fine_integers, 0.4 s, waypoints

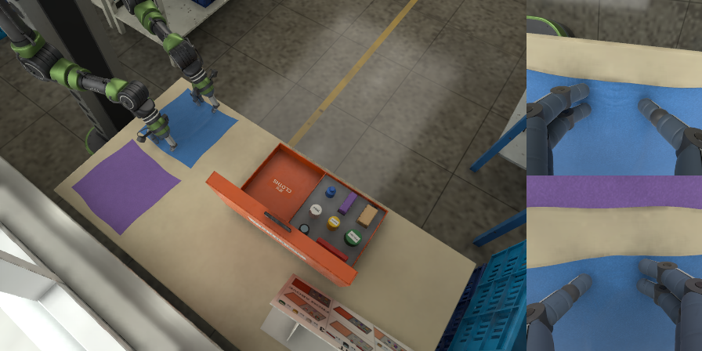R 523 -117 821, -1 0 -100, -100 -2 1, 48, tips 0 -33 145, 12 34 147, -12 31 147. L 525 111 820, -1 0 -100, 100 2 -1, 51, tips 0 34 146, 12 -34 147, -12 -32 147. Base. Camera 1244 -473 1964, -27 37 -89, 79 61 1
52311,-11705,82059,22340,-21973,-153,4817,0,-3271,14534,1151,3377,14696,-1151,3135,14670,52480,11102,82041,-21949,-22319,153,5066,0,3441,14580,1152,-3442,14698,-1151,-3228,14699,0,0,0

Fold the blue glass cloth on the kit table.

52446,-11709,81596,22321,-21953,-217,5055,0,-3456,14536,1152,3322,14698,-1152,3340,14673,52686,11093,81600,-21986,-22370,32,5073,0,3451,14579,1152,-3354,14696,-1152,-3152,14731,18,37,1
